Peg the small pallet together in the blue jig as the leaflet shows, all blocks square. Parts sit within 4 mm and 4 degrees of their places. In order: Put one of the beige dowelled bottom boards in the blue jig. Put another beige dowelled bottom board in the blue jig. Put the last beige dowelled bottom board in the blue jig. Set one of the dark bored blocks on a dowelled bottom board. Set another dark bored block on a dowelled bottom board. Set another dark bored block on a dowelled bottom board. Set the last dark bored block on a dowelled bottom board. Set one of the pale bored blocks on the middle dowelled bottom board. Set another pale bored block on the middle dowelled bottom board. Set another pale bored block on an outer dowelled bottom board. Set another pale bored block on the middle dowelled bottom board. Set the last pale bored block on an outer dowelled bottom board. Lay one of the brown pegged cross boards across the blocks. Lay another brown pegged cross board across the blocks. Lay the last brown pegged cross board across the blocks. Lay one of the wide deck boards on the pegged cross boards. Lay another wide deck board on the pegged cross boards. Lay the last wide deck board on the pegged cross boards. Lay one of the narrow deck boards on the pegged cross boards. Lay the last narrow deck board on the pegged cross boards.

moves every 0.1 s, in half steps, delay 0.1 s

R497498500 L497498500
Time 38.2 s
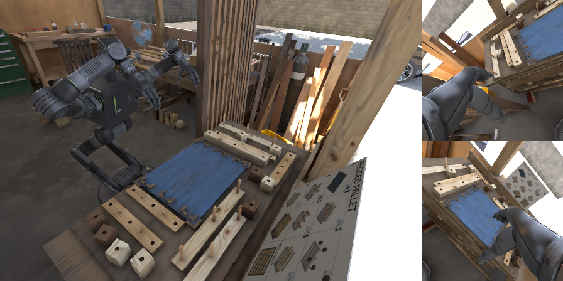C535 R434598459500600500593500462096t515488623i521606624m504606625r487607622l472604602e359584420 L469607552500600500408500538096t515512623i521394624m504394625r487393622l472396602e444590635

B502497500
B506491500
B512482500
B518472500
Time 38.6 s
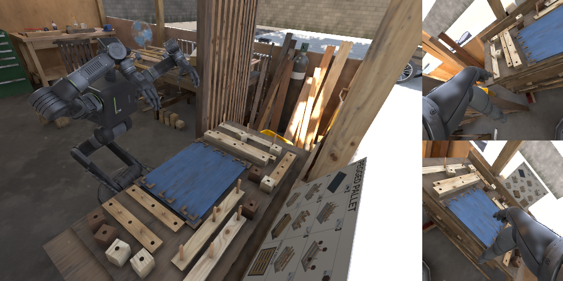C535 R434597458500600500593500462096t515488623i521606624m504606625r487607622l472604602e359584418 L469607551500600500408500538096t515512623i521394624m504394625r487393622l472396602e444590633

B524463499
B529455499
B533450499
B536446500
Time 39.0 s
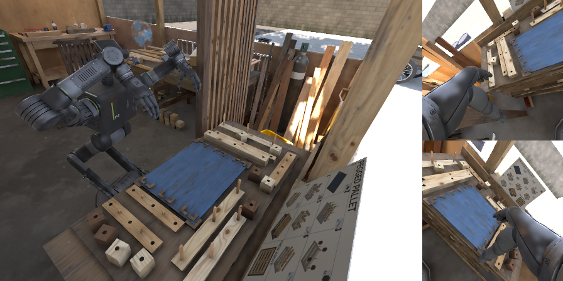C535 R438598435500600500592500462096t515488623i521606624m504606625r487607622l472604602e363584395 L473607528500600500408500538096t515512623i521394624m504394625r487393622l472396602e449590610

B538442500
B538441500
B538442499
B537444499
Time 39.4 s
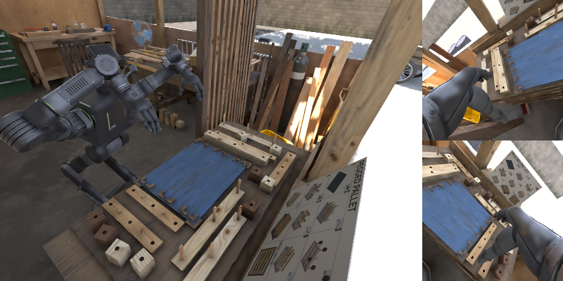C535 R443598410500600500592500462096t515488623i521606624m504606625r487607622l472604602e367584375 L478607503500600500408500538096t515512623i521394624m504394625r487393622l472396602e453590589

B535447499
B531452500
B527458500
B522466500
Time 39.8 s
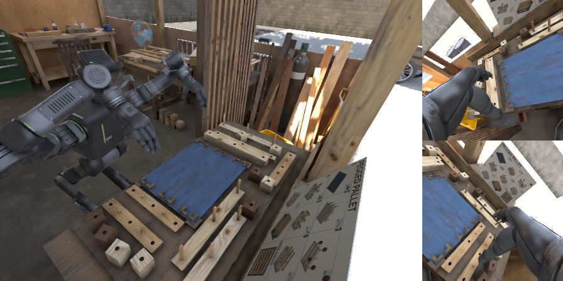C535 R447598384500600500592500462096t515488623i521606624m504606625r487607622l472604602e372584349 L483607477500600500408500538096t515512623i521394624m504394625r487393622l472396602e458590563

B516475499
B510485499
hold
L498498509
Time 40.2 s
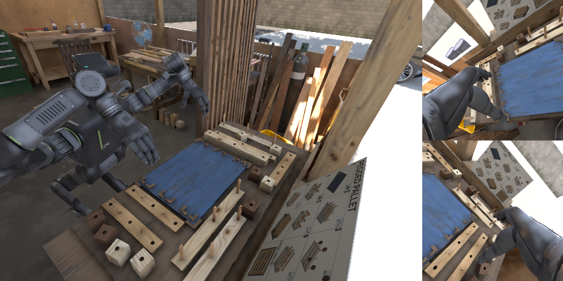C535 R449598373500600500592500462096t515488623i521606624m504606625r487607622l472604602e374584335 L485607466500600500408500539096t515512623i521394624m504394625r487393622l472396602e461590550

hold
hold
hold
hold
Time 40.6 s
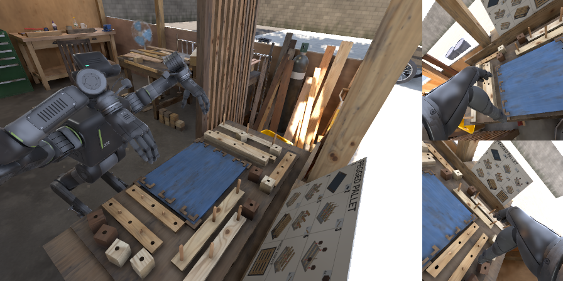C535 R449598375500600500592500462096t515488623i521606624m504606625r487607622l472604602e374584336 L485607468500600500408500539096t515512623i521394624m504394625r487393622l472396602e461590550

hold
hold
hold
R496490502e510504497 L496490502e509508495
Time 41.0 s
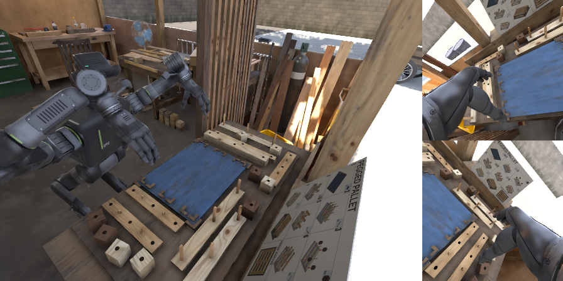C535 R449598374500600500592500462096t515488623i521606624m504606625r487607622l472604602e374584335 L485607467500600500408500539096t515512623i521394624m504394625r487393622l472396602e461590550

R494474501e522506497 L494474501e521512483
R494456501498500499500e531500499 L494456501498500499500e528510474
R496444502e530488504 L496444502e528502468
R496442502e525478507 L498442503e523494467
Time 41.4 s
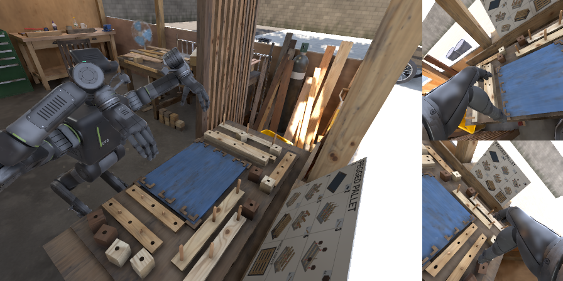C535 R449592374500600500592499462096t515488623i521606624m504606625r487607622l472604602e377585335 L484601467500600499408500539096t515512623i521394624m504394625r487393622l472396602e464591547

R499450502e521476506 L499452502e519494466
R503468500502500501500e515482504 L501468498502500501500e515500471
R504488498e516498502 L502488497e516512474
Le510518485
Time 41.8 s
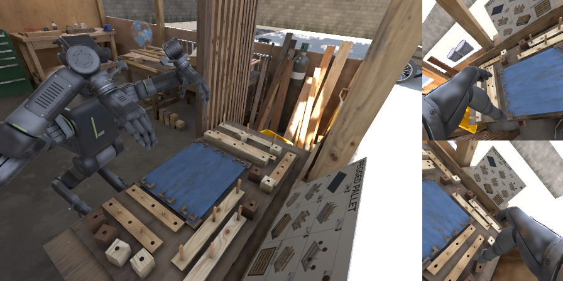C535 R449584374500600500592500462096t515488623i521606624m504606625r487607622l472604602e382580336 L484593467500600500408500538096t515512623i521394624m504394625r487393622l472396602e468591540

L500502500
hold
hold
L498496503m500501500r500501500
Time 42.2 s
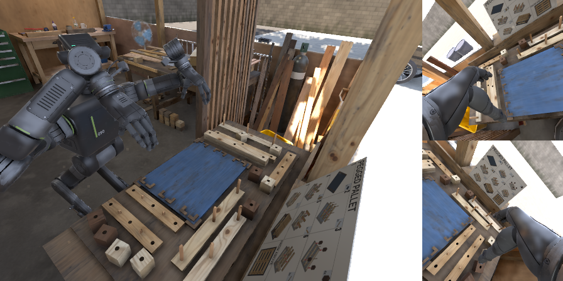C535 R449584374500600500592500462096t515488623i521606624m504606625r487607622l472604602e382581336 L485594467500600500408500539096t515512623i521394624m504394625r487393622l472396602e469593539

L505504507500496500500t500494501i500506501m500506500r500506500l500504502e495496509
L517512514500490500500t500489501i500511501m500512500r500512500l500509504e487492523
L534526527500480500500t500488501i500512501m500512500r500512500e479488539
L549538539500474500500t500487500i500512500m500512500r500512500l500504502e472488552
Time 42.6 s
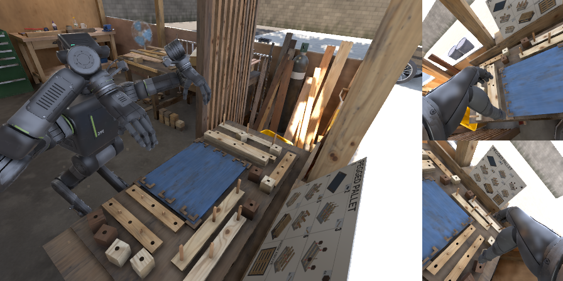C535 R449584374500600500592500462096t515488623i521606624m504606625r487607622l472604602e382581336 L487595469500600500406500535085t515503624i521404626m504403625r488403622l472402605e468592541

L566550552500466500500t500488500i500511500m500512500r500511500l501506503e475502551
L575558560498460499500t500490500i500504500m500503500r500506500l501508503e480518545
R499498502 L581564562498456499500t500499500m500501500r500501500l500509502e488530534
L581566562501456498500t500497500i500502500m500502500r500502500e491530524
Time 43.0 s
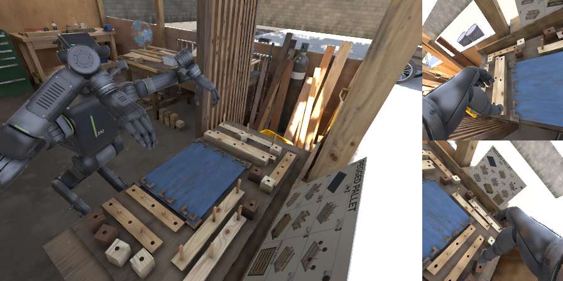C535 R449584374500600500592500462096t515488623i521606624m504606625r487607622l472604602e382581336 L500605478499600500401500513061t515490624i521414626m504413625r488414622l473411609e464592550

L583564563501456498500t501483498i500510499m500507499
L580562563501456498500t500499500i500501500m500502500
L580564563501456498500i500499500
L580562561501458498500i500497500m500499500
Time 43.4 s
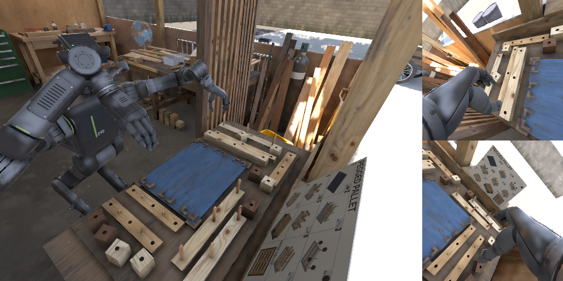C535 R449584374500600500592500462096t515488623i521606624m504606625r487607622l472604602e382581336 L516618490499600500401499484051t516484624i521418626m504417625r488416622l472414609e462598554

L581562562501458498500
L581564562498456499500
L580564561498456499500t500501500e512518484
L580562561501456498500e513514477
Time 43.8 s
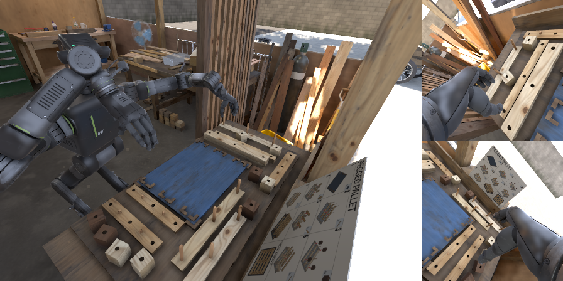C535 R449584374500600500592500462096t515488623i521606624m504606625r487607622l472604602e383581336 L534632503499600499411499453057t515489624i521417625m504417625r488416622l472414609e464604552

L581562559501458498500
L581560559501458498500
L575570557501458498500
L570570550500462497500
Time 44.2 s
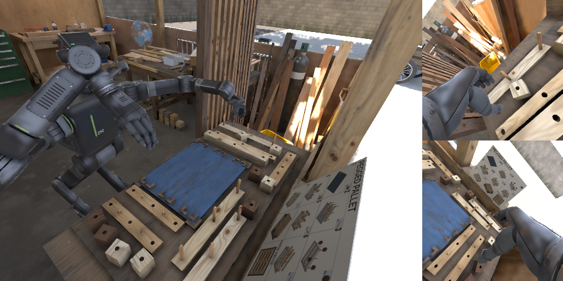C535 R449584375500600500592500462096t515488623i521606624m504606625r487607622l472604602e382581336 L547643513499600500425499434058t515490624i521417625m504417625r488416622l472414609e467606547

L556570539500470497500
L539566528501478498500
L519552515501488498500
L508536506
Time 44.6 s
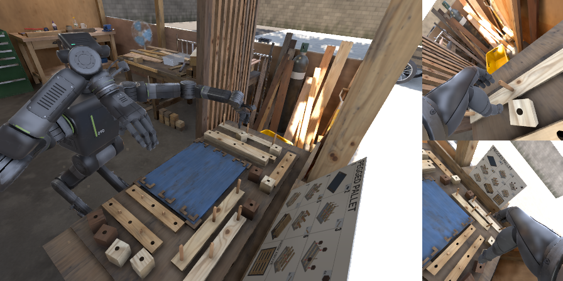C535 R450584374500600500592500462096t515488623i521606624m504606625r487607622l472604602e382581336 L558657521499600500439500421058t515490624i521417625m504417625r488416622l472414609e471611538

L500518500
hold
hold
L498498499
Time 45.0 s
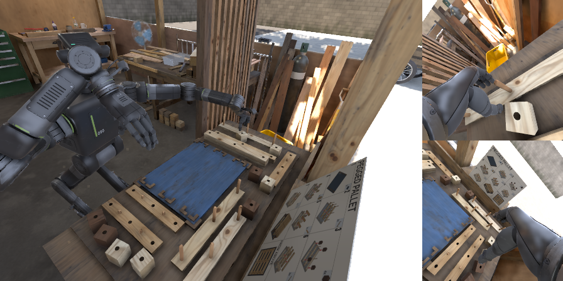C535 R449584374500600500592500462096t515488623i521606624m504606625r487607622l472604602e382581336 L558660521500600500440500420058t515490624i521417625m504417625r488416622l472414609e471613537

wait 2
R506508492500502500500t500505501i500495501m500494500r500495500l500496502e496500499 L496508499t500501500i500499500m500499500r500499500l500499500
R516520482t500511501i500489501m500489500r500489500l500492504e484498495 L494522498
R532538466500504500500t500511501i500488501m500488500r500488500l500493504e479502491 L493540499
R543552455500506500500t500512500i500488500m500488500r500488500l500495502e485508490 L496546499
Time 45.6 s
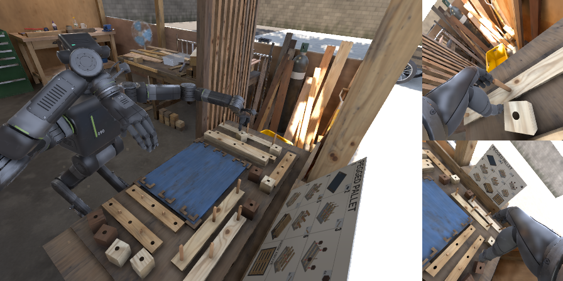C535 R452587372500600500592500461086t515496624i521596626m504598625r488598622l472598605e380581335 L558664521500600500440500420059t515490624i521416625m504416625r488415622l472413609e471615537

R556568442500508500500t500512500i500489500m500488500r500488500l501494503 L497540500
R564576436500510500500t500504500i500499500m500499500r500494500l501493503 L498528499499498502500t500497500i500503500m500502500r500503500l501504500
R569582432500510500500t501517500i500492500m500495500r500494500l500491502 L497514500t500492500i500509500m500508500r500508500l501509500
R571582433498510499500t500504500i500496500m500495500r500497500l500493501 Lt500496500i500502500m500501500r500506500l500505500
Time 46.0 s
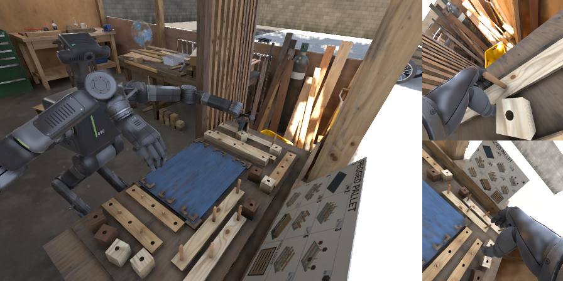C535 R463600362499600500590501456066t515507625i521587626m504588625r488586622l473590609e381586334 L558671521500600500440500420056t515489625i521418625m504417625r488417622l473416609e471618536

R571582433498510499500t500512499i500494500 Lt501484498i500507499m500503500r500505500l500504500
R571582433500510497500t499496500i500500499m500498500 L497496500t502471493i499514498m500506499
R571582433500510497500i500501500 Lt503462488i499520496m500510498r500506499
R572584432500510497500t500494500 L498494499r500507499
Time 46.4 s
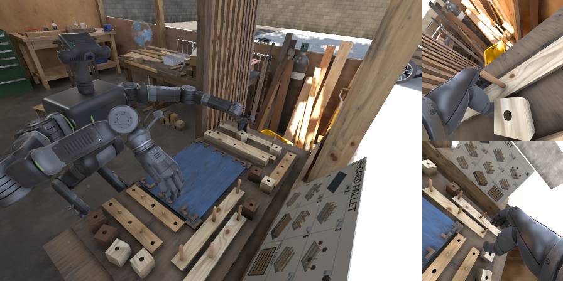C535 R475614351499600500587501451050t515517624i521581625m504582625r488583622l473585609e384592334 L558672521499600500440499420045t515481624i521422625m504421625r488421622l473422609e471618536

R571580433498510499500 L498492499t503463487i500524495m500513497l500504500
R568580434498510499500 L498490499t502465488i500523495
R565584437498510499500 L497482500t502468490i500522496m501511498
R562588442500508497500 L497472500t501471492i500518497m501509498r501505499
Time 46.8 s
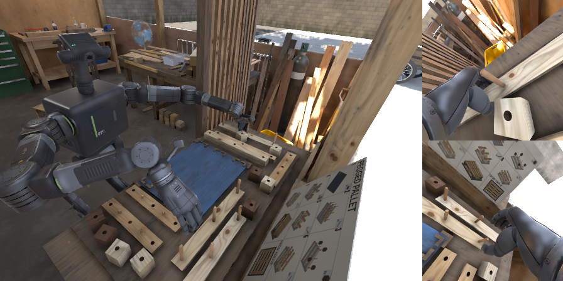C535 R489630338499600500584501446057t515511624i521583626m504583625r488583622l473585609e392599336 L558671521499600500440499420044t516481624i521422625m504422625r487422622l473425609e471618536

R557594448500508497500 L497452500t500475494i500516498m500508499
R546600458 L497432500t499478495i500514498m500507499r500504499
R533600468498506499500 L494414498500502497500t499481496i500512498m500506499r500503500
R520592478 L489410494498506499500t499482496i500511498m500505499
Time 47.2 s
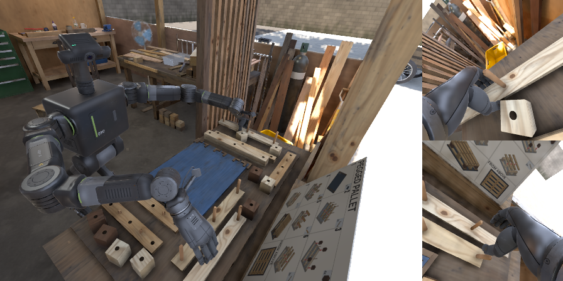C535 R500650327499600500581501441057t515511624i521583626m504583625r488583622l473585609e402608343 L558662521499600500440499420045t516482625i521422626m504422625r488423621l473426609e471614537

R513572487 L475420483498512499500t499483496i500510498e493468522
R508552493 L463438473498518499500t499481496i500511498e487476533
R502526497 L444464458498528499500t500478495i500513498m501506499e481488546
L433482449498534499500t500474494i500514498m501507499r500504499e473500553
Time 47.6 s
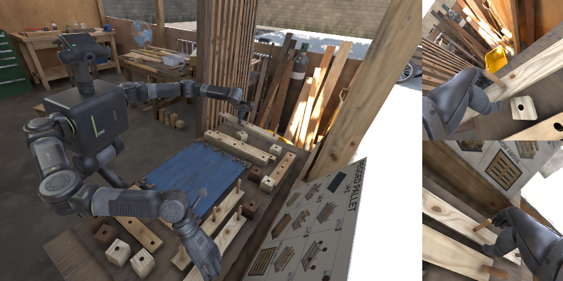C535 R503663324499600500580500440057t515511624i521583626m504583625r488583622l473585609e404613345 L554650518500600499435499424045t515483624i521423625m504422625r488422622l473426609e470609541

L422496441497540500500i499515497e475504551
L419500438497542498500m500507498
L417506437497544498500i500514497
L419504435497544498500
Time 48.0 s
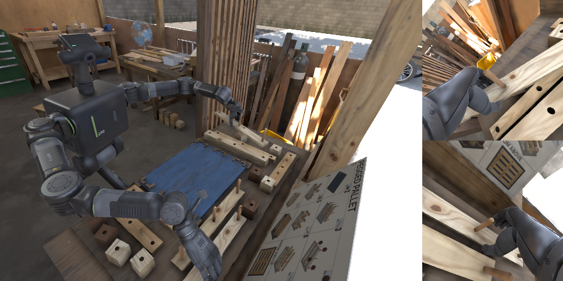C535 R503664324500600499580500440057t515511624i521583626m504583625r488583622l473585609e404614345 L539648507501600498417500445044t515482624i521423625m504423625r487423621l473426609e463610554

L417506437496542499500
L417506437496542499500
L419504438497542498500
L420504437497542498500t501475494i499513498m500506499e486500517
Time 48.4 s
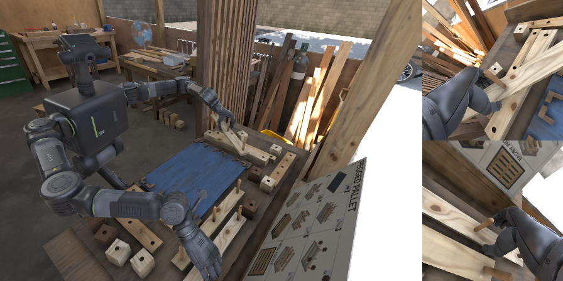C535 R503664324500600499580500440057t515511624i521583626m504583625r488583622l473585609e404614345 L524650495502600495405500470044t515482624i521423625m504423625r487423621l473426609e460612559

L419504438497542498500e489498514
L419506438497542498500
L420506439497542498500
L419504438498542496500
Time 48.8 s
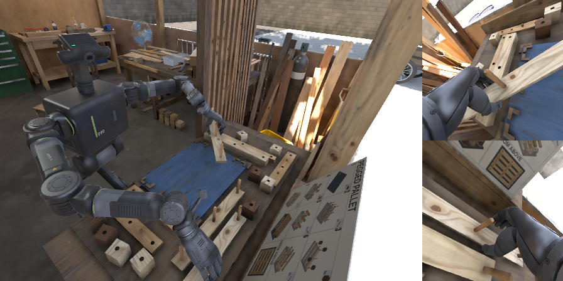C535 R503664324500600499580500440057t515511624i521583626m504583625r488583622l473585609e404614345 L511651485503600494400502493045t515482624i520423625m504423625r487423621l473426609e458612561

L420504439498542496500
L420504439498542496500
L420504439498542496500t500476495r501503500
L420506439498542496500e510502487
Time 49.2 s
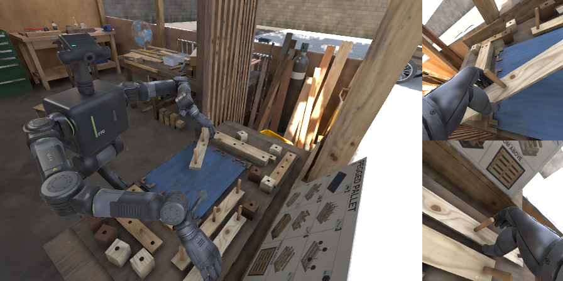C535 R503664324500600499580500440057t515511624i521583626m504583625r488583622l473585609e404614345 L494653472503600492403505524045t515482624i520423625m504422625r487423621l473426609e458613560

R497498500 L420510439498542496500
L420516439497542495500
L428522446498536496500
L441522456497530498500
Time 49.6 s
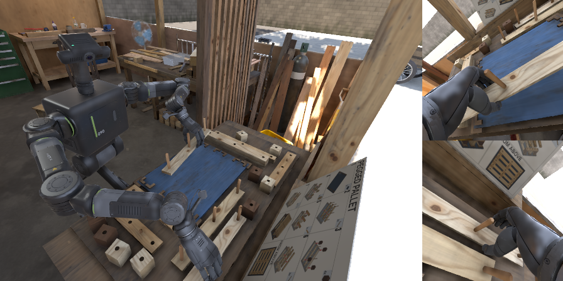C535 R503664324500600499580500440057t515511624i521583626m504583625r488583622l473585609e404614345 L480656460504599490414509549045t515482624i520423625m504422625r488422622l473426609e461615556

L456520468498522499500t501477495i500513498r500503500
L471514479498516499500
L485508490
hold
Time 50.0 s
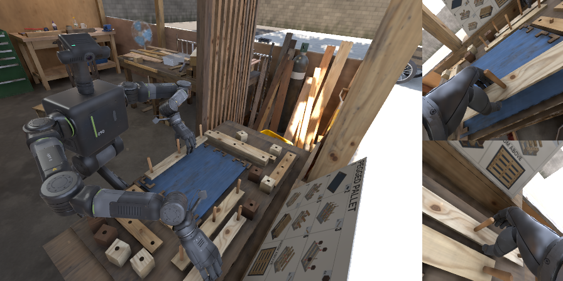C535 R503664324500600499580500440057t515511624i521583626m504583625r488583622l473585609e404614345 L472659455504599489421510560045t515482624i521423625m504422625r488422622l473426609e462618554

L497498500
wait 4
R496496502 L497494500
hold
hold
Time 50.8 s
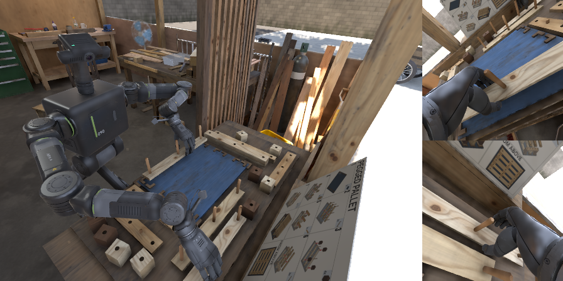C535 R503664324500600500580500440057t515511624i521583626m504583625r488583622l473585609e404614345 L472660454504599488422510561045t515482624i521423625m504422625r488422622l473426609e463618554

R497496500
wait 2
R499506502 L498512503
R499516502 L496528505498498499500
R499530502503500500500 L495532503
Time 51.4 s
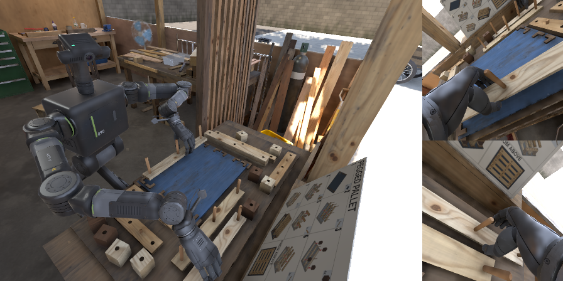C535 R503664324500600499580500440057t515511624i521583626m504583625r488583622l473585609e404614345 L472660454504599488422510561045t515482624i521423625m504422625r488422622l473426609e463618554

R500532503 L496524502
R499526502 L497516500
R499516502t500503500i500498500m500497500r500497500l500497500 L497514500e500500500
R497506500t500505500i500496500m500495500r500495500l500495500 L496508499
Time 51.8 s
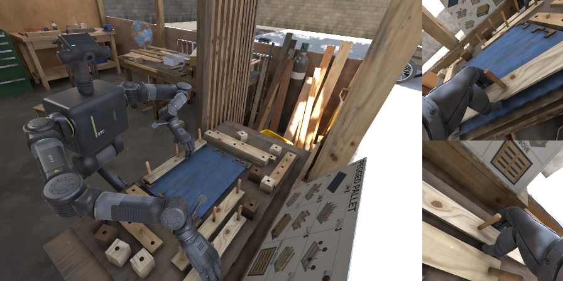C535 R503670324500600501580501440057t515511624i521583626m504582625r488583622l473585609e405617345 L471666455505599488421511560045t515482624i521423625m504422625r488422622l473426609e462621554

Rt500505500i500496500m500495500r500495500l500495500 L495502496
Rt500505500i500495500m500495500r500495500l500495500 L495502496
Rt500499500i500495500m500498500r500495500l500496500 L495502496499500502500
Rt500506499i500496499r500494500l500496500 L496500499
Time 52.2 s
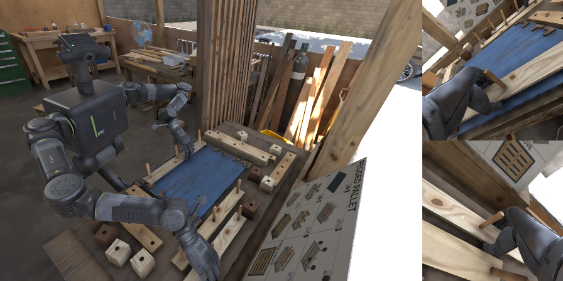C535 R503671324500600501580501440048t515515624i521578626m504577626r488577622l472578609e405617345 L471667454505599488421511560045t515482624i521423625m504422625r488422622l473426609e462621554

R497496500t501523496i500490498m500495499r500498499l500497500 L495498503499500502500t502478495i500512498r499503499
R497494500t503538489i500483496m500491497r500496499 L493500505500500503500
R496492499t504540488i499481496m500490497r500495499 L493502505502500504500
R497484500t503538489i499480496m500488497l500499500 L499502502505500507500
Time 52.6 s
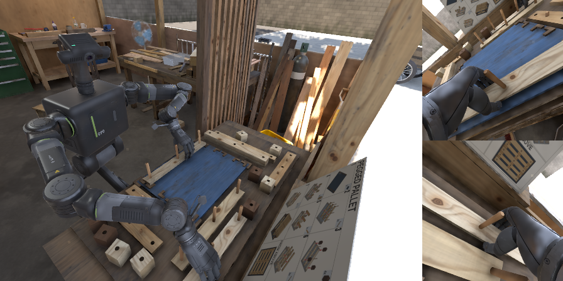C535 R503671324500600501580501440044t516517624i521576625m504577625r487576622l472574609e404617345 L470668455503599488421510560045t515482624i521423625m504422625r487422621l473426609e462621554

R497472500501502498500t502534490i499481496r501495499l500498500 L500502500507500511500t502477495i500514498
R499452502502502497500t501529492i500483497m501490498r501496499l500498500 L501500498508500512500t502476494m500508498
R497438500502500497500t500524494i500486497m501492498r500497500 L502500497508500509500
R497428500504500495500t499520496i500488498m501493499r500498500
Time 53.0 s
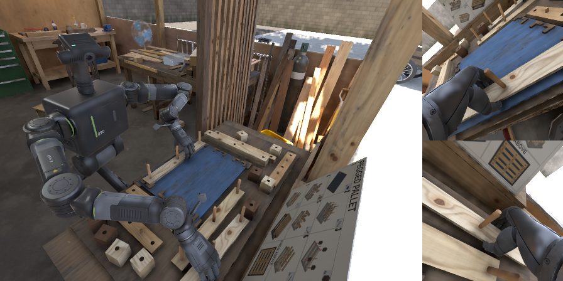C535 R503667324500600501580500439044t516517624i520577625m504576625r488576621l472573609e404615345 L470668455498600492421503561045t515482624i521422626m504422625r487422621l473426609e463621553

R497430500505500497500t499517497i500490499m500494499
R497442500t499515497i500491499
R497458500504500498500t499514498i500492499m500495499r500498500
R499478502t499515498
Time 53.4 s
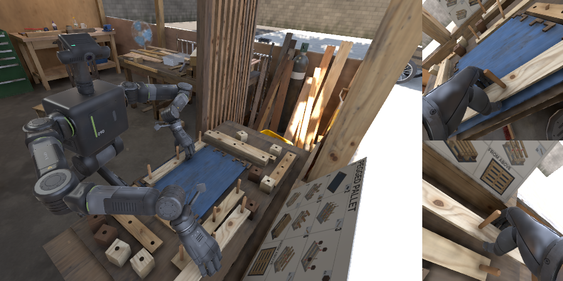C535 R503654324503600504580500440045t516516624i521577626m504576626r487576622l472572609e403609343 L471668454496600494421500561044t515482624i521423626m504422625r487422621l473426609e464620552

Rt499518496i500490498m500494498
Rt500520496i500489498
Rt500521496r500497499
R497496500t501523495i500489498m501493498
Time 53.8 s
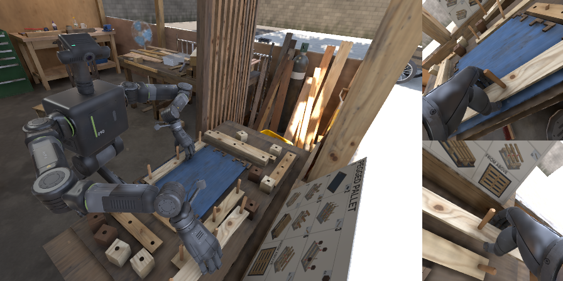C535 R503652324503600505580501440045t515516624i521576625m504576625r487576622l472572609e403609344 L471668454496600494421500561044t515482624i521423626m504422625r487422621l473426609e464620552

R497490500t501524495i500488498 Lt501488498i500507499m500503499r500502500
R498480503 Lt500501500i500501500m500501500r500501500
R494462513 L499490502i500499500m500499500r500499500l500499500
R492446529 L499478502t500501500i500498500m500498500r500498500l500498500
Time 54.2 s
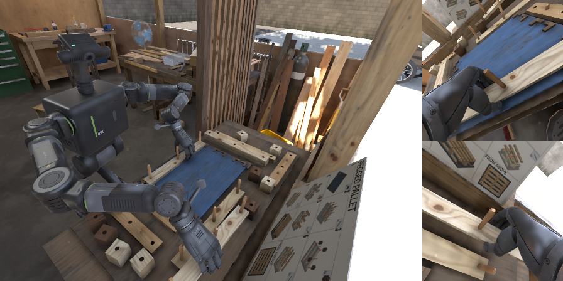C535 R503651324503600505580501440045t515516624i521576626m504576625r487576621l472572609e403608343 L471668454496600494421500561046t515484624i521422626m504422625r487422621l473426609e464620552

R487436551500498497500 L501460508t500501500i500497500m500497500r500497500l500497500
R484438574499498494500 L505444519t500502500i500497500m500497500r500496500l500496500
R481450595 L511430534501500498500t500506500i500494500m500494500r500494500l500490500
R477464609501500496500 L519418551504500498500t500507500r501495500l500490500
